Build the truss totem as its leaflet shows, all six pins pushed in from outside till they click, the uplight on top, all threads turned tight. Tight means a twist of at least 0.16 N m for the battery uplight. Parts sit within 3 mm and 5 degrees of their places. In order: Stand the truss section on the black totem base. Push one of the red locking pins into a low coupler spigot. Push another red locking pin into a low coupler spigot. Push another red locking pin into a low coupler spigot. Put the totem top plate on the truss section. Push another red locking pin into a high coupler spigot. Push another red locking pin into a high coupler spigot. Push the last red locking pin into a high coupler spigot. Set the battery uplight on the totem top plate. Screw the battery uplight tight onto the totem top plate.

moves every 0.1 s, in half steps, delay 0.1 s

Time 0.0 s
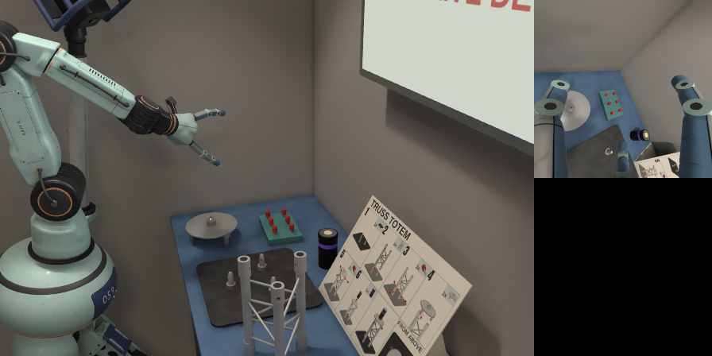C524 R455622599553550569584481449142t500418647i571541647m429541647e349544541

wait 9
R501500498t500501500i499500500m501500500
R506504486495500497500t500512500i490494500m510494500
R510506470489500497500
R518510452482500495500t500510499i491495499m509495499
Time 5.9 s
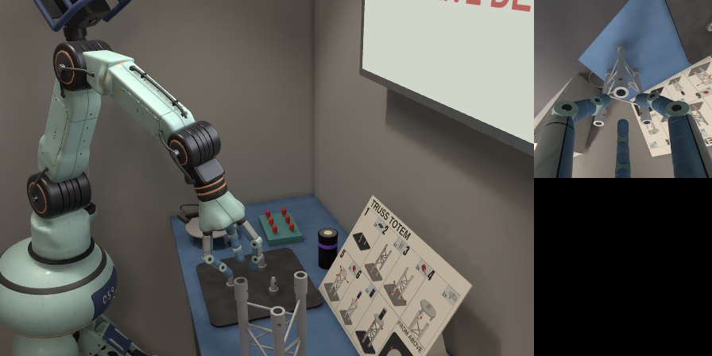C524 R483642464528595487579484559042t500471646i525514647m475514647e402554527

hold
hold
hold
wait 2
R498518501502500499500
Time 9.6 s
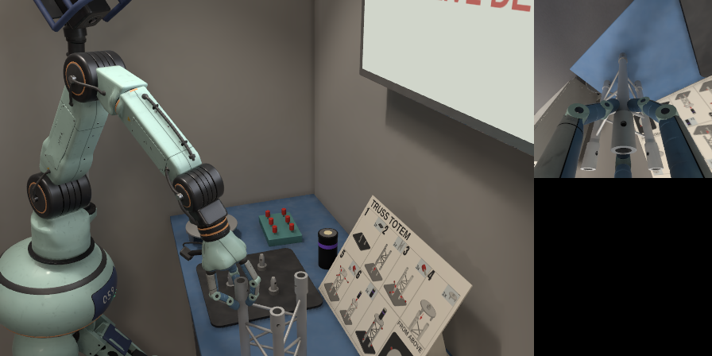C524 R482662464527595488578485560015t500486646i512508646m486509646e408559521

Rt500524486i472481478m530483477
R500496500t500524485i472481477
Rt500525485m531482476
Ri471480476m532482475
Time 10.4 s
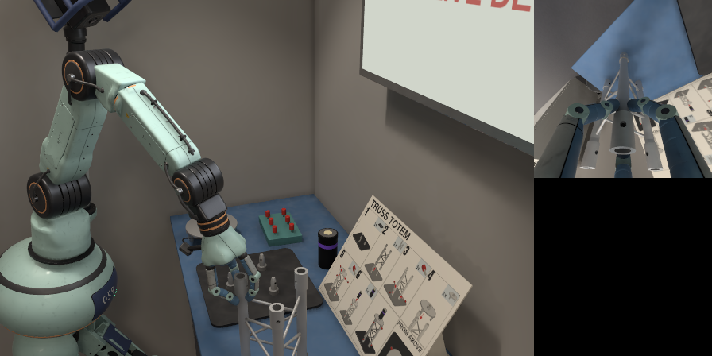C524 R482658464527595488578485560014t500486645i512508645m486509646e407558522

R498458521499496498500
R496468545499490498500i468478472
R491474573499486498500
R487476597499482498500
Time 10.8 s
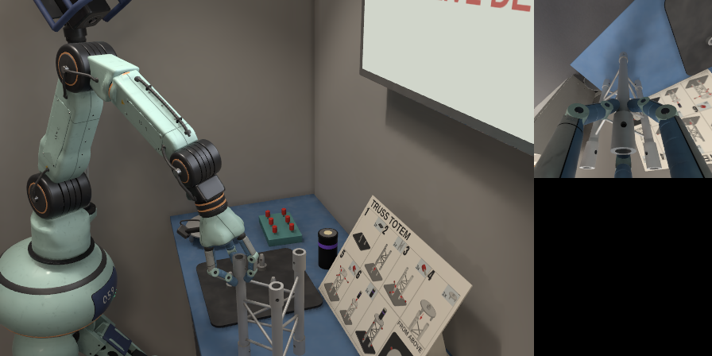C524 R481651471528595489575485564014t500486645i512509645m486509646e403554526

R483474613499480498500
R481470617502478499500
R479466620502478499500
R481466619502476499500
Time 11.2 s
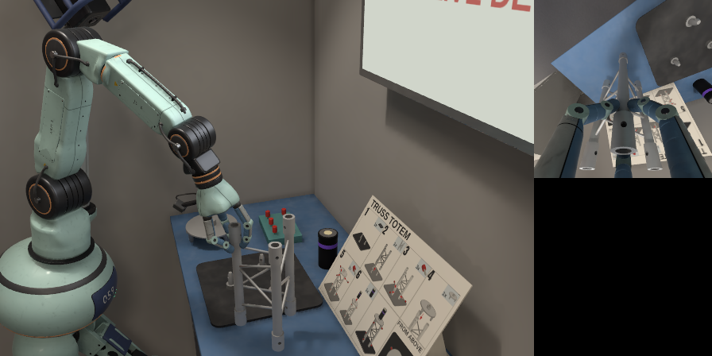C524 R478645495529595494565485574014t500486645i512509645m486509646e393548538

R484468621502474499500
R486472622502470499500
R486480620502468499500
R482490615501466498500t501528482i469477472
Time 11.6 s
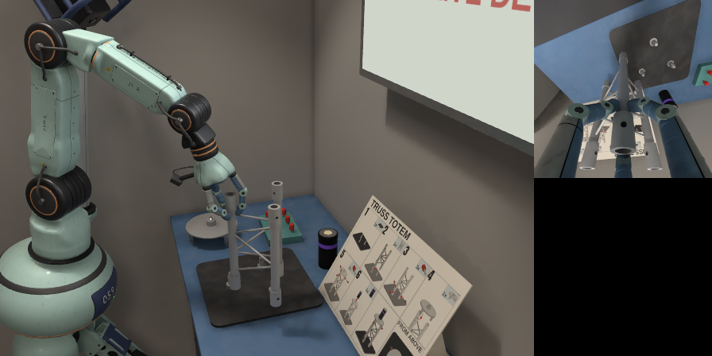C524 R475639522529596500549485586014t500486645i512509645m486509646e382544545

R479498597501468498500
R480502576502474499500
R484502556504480499500
R490502538504486499500
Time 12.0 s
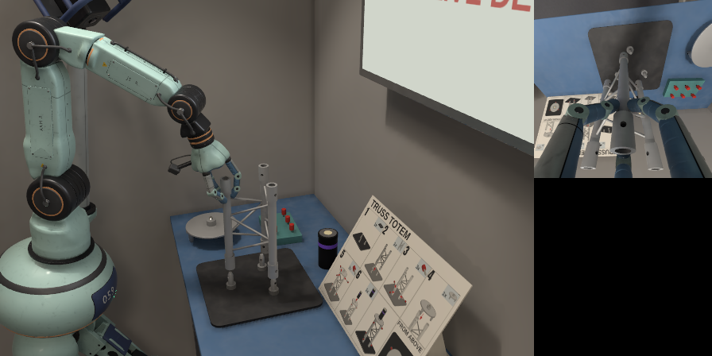C524 R470640541529596506530485594014t500486645i512508645m486509646e374543547

R494500522501490498500
R495500514501494498500
Rt501528482i470477473m535479468
R499498502
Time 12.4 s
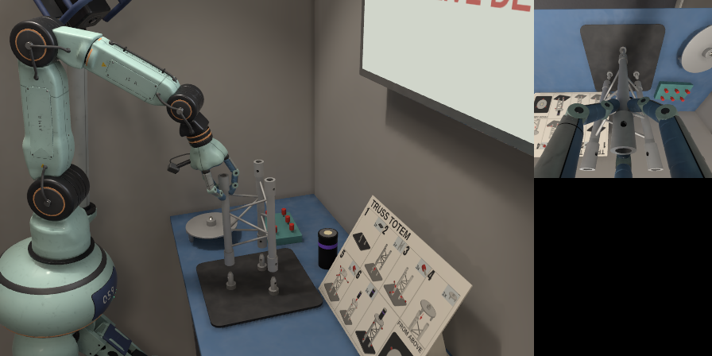C524 R469640546528595508524484596014t500486645i512508645m486509646e373543547

hold
hold
hold
hold
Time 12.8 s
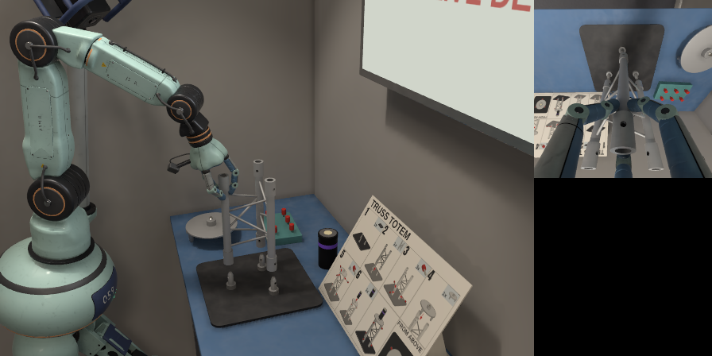C524 R469640546528595509524484596014t500486645i513508645m487510646e373543547

hold
hold
R500500500
hold
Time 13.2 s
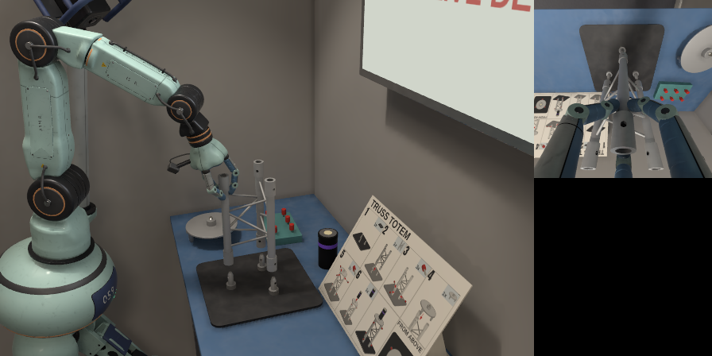C524 R469640546528595509524484596014t500486645i513508645m487510646e373543547

hold
hold
R498512501499498496500
R498528501499496496500t501528482m534478468
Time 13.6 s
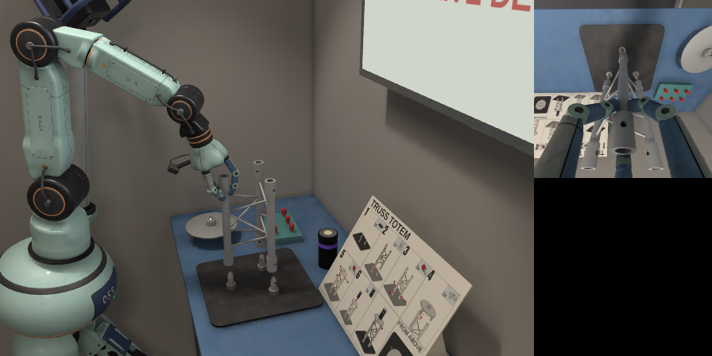C524 R469641546529595509523484596014t500486645i513508645m487510646e373543547

R500534500t501528482i469477473
R500528500499498496500t501528482
R498522501t501528482
R498518501t501528482
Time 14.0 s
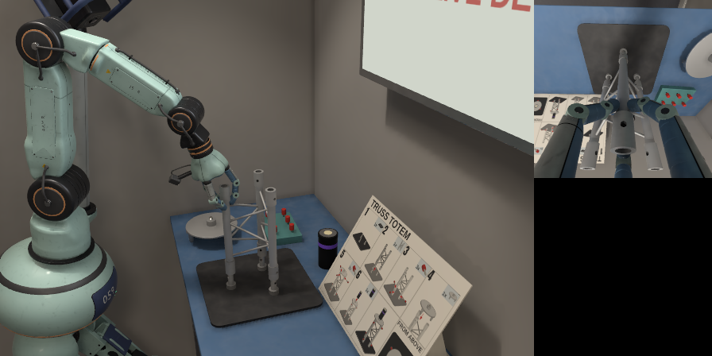C524 R469648546529595508521485597014t500486645i512508645m486509646e376543546

R500520500t501528482
R500522500t501528482
R500522500t501528482
R498522501t501528482
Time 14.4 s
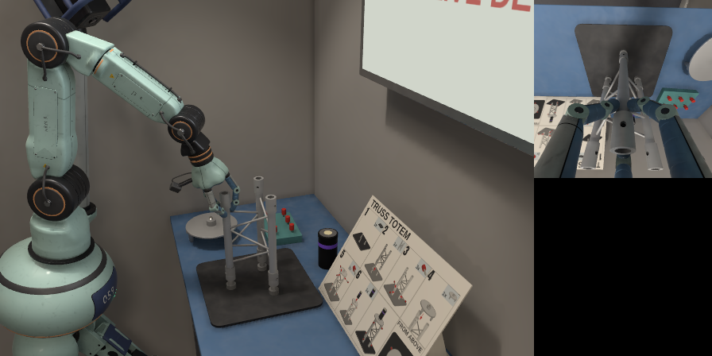C524 R469653547529595508521485597014t500486645i512508645m486509646e379544546

R498518501t501528482
R500512500t502528482
R500504500t502528482
R500502500t502528482i471478475
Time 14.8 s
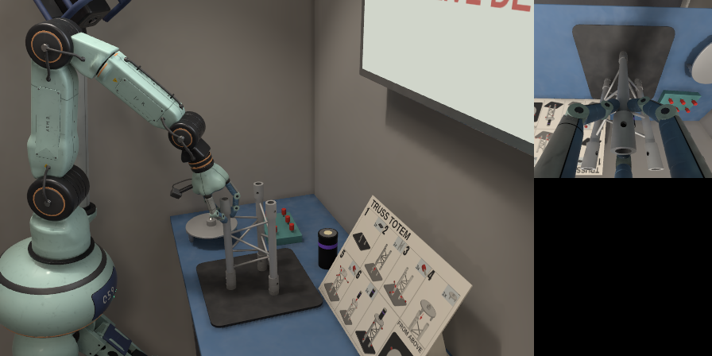C524 R469657547530595508521485597014t500486645i512508645m486509646e381544546

Rt502528482i470477474
Rt502528482i470477475m533478469
R500498500t502528482
Rt502528482
Rt502528482i469477473
Rt502528482
R500500500500500500500t501524485i472481478m530481474
Rt501511495i488490493m514491492
Rt500499500i501500500m499500500
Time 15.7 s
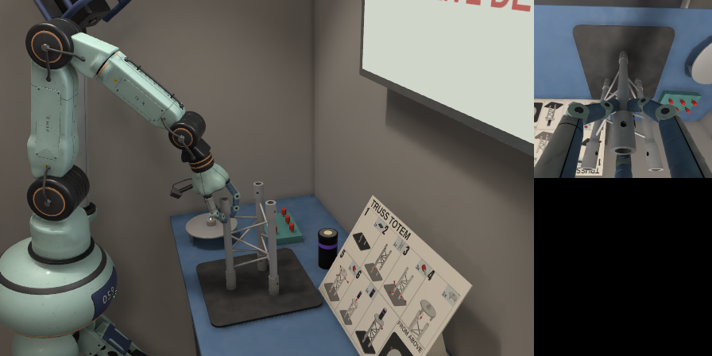C524 R469657546529595508521486597014t500486645i512508645m486510646e381544546

Rt500497500i502501500m498501500
Rt500496500i504502500m497502500
Rt500488500i511505500m490505499
Rt500488500i512506500m489505499
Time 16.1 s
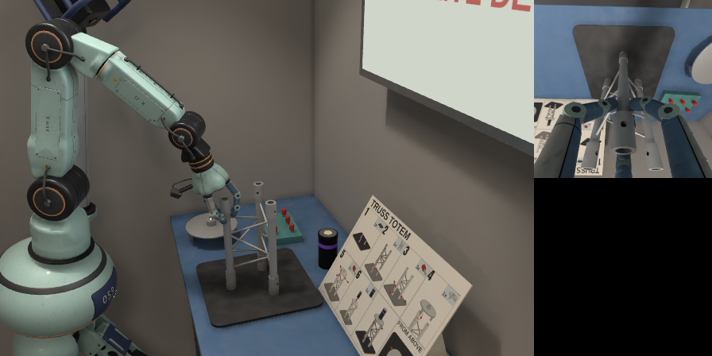C524 R469657546529595508521485597023t500482646i516510646m483512647e381544546

Rt500492501i508504501m493503500
Ri503501501
R500488500m500499501
R500474500
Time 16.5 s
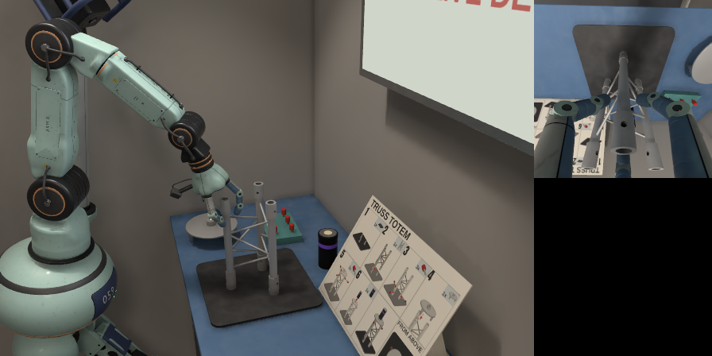C524 R469656546530595508521485597043t500471647i526515647m474515646e381544546

R500458500
R500446500
R500442500
R501444502t500504500i497498500m504498500
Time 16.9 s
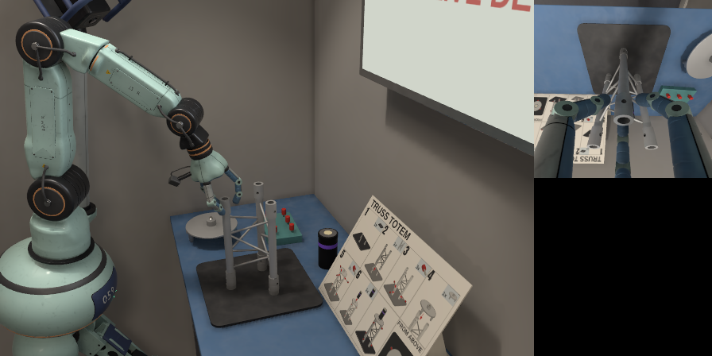C524 R469647546530595508521485597042t500471647i525514647m475514647e376543546

R503452512499500498500t500505500i495497500m505497500
R505462526497500497500t500505500m505497500
R511472553495502495500t500503499i496498499m504498499
R517480576491502490500t500508497i490494496m511494496
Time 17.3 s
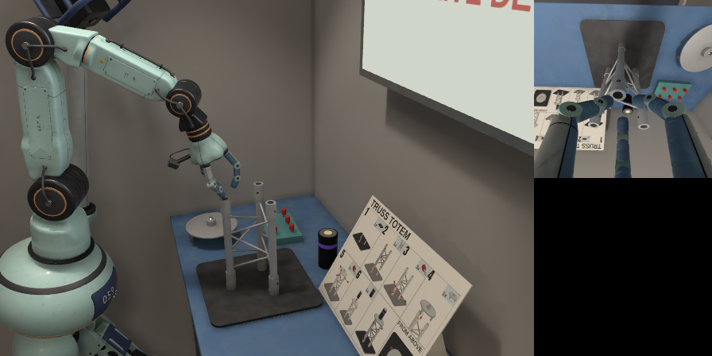C524 R470637550531595506521486597031t500476647i521512647m479512647e370543546

R523494589490504486500t500501500i499500500m501500500
R528508592489506484500i501501501m498501501
R532524587488506480500
R536540584490504478500
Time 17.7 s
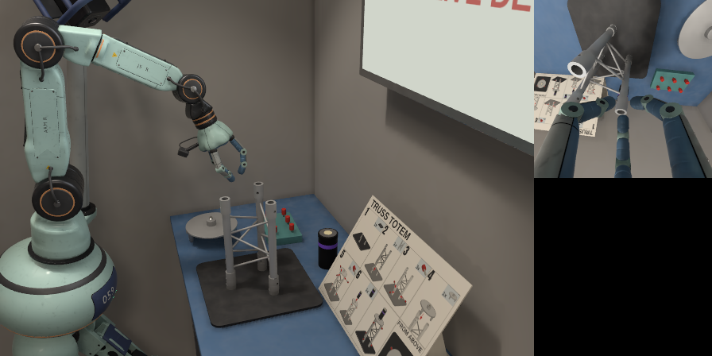C524 R475636569541591497524492597026t500479646i518511646m482510646e373543545

R540554576492504477500
R542564569494502479500
R545576564499498480500
R546588560501496481500
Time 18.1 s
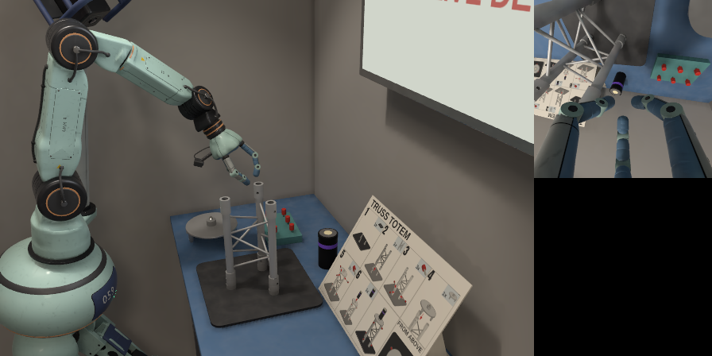C524 R485648586555583491524495597028t500478646i519511646m481511647e388546551

R542598553504494484500
R538604548506494486500
R535606542510492491500
R532606541515492494500
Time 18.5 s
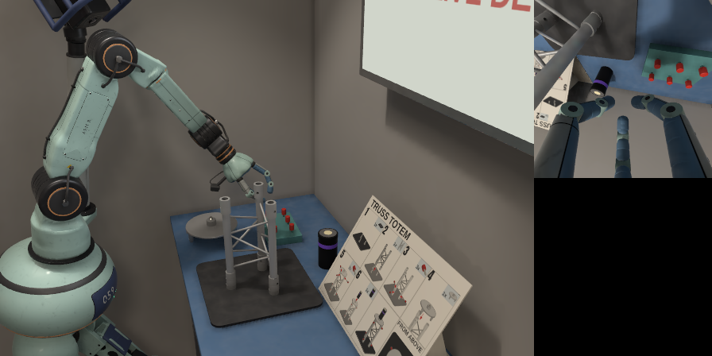C524 R493669598563577496519490598028t500478646i519511646m481511647e406554564

R527598536518494497500
R520586534521494500500
R516566529521494502500
R512548522518496503500
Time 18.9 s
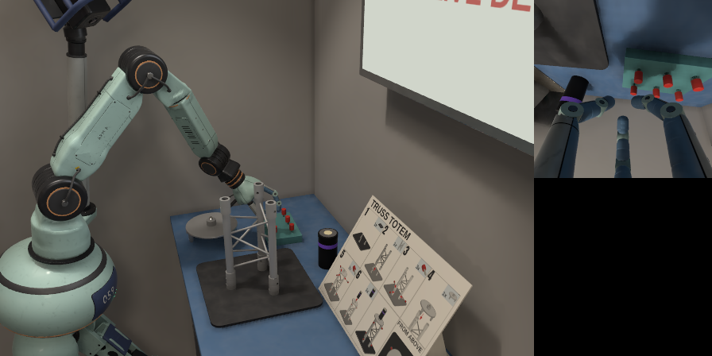C524 R499689607564577509514477596028t500478646i519511646m481511647e421566572

R511530516513498503500
R507516509509500502500
R504508505506500500500
R503504503
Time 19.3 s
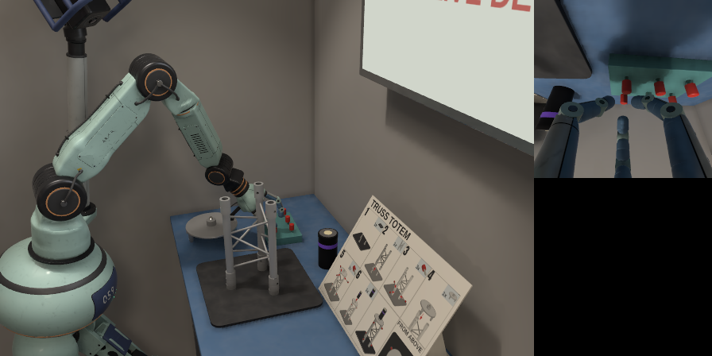C524 R500695611562577516514469594028t500478646i519511646m481511647e427572574

R502502501
hold
hold
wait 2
R497512503
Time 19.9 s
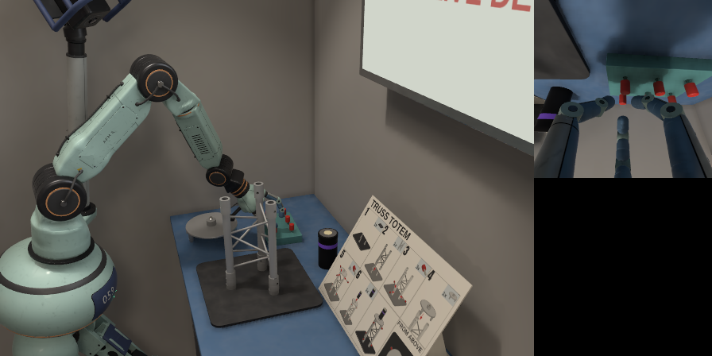C524 R501696611562576517513468594028t500478646i519511646m481511647e427572574

R493522504
R495528504
R498528501
R500522500
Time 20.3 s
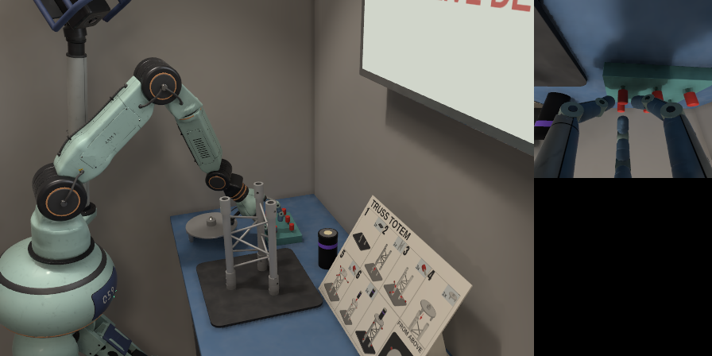C524 R500700612562576517514468594028t500478646i519511646m481511647e429574576

R500514500
hold
R500502500
hold
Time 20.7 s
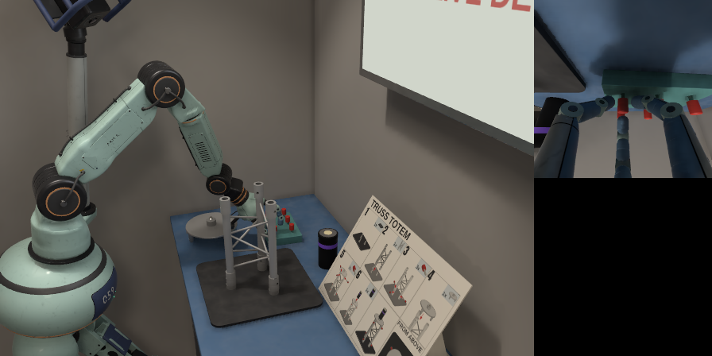C524 R500703612562576517514468594028t500478646i519511646m481511647e431577577

Rt500505500i496498500m505498500
hold
Rt500505500i496497500m505497500
Rt500505500i496497500m505497500
Rt500504500i496497500m505497500
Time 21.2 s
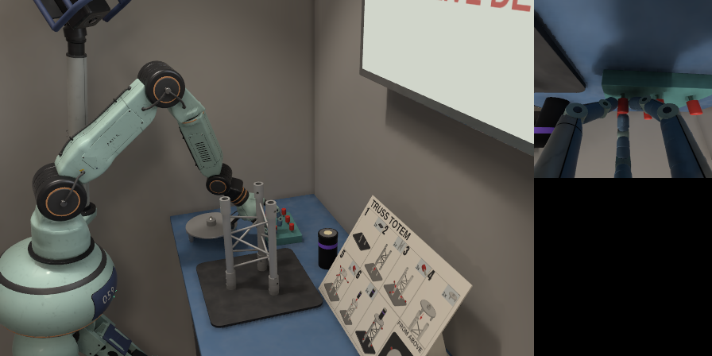C524 R500703612562576517514468594018t500483646i515509647m485509647e431577577

Rt500505500i495497500m505497500
Rt500502499i497498498m504498498
Rt500505497i493496495m508495495
R500502500t500507496i490494494m511494493
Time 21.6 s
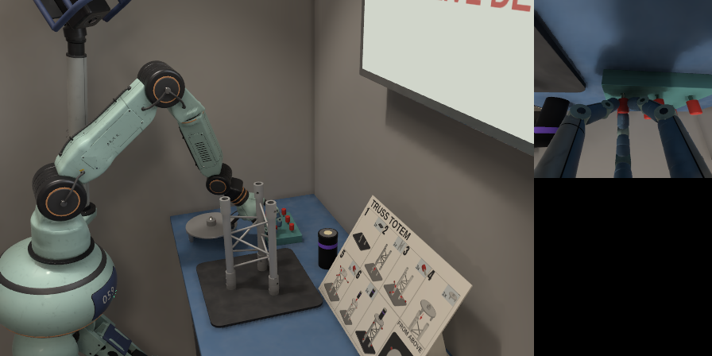C524 R500703612562576517514468594014t500485647i514508647m487508648e431577577

Rm509494494
Rm509495495
hold
hold
R500486500t500511494i487492492m513493492
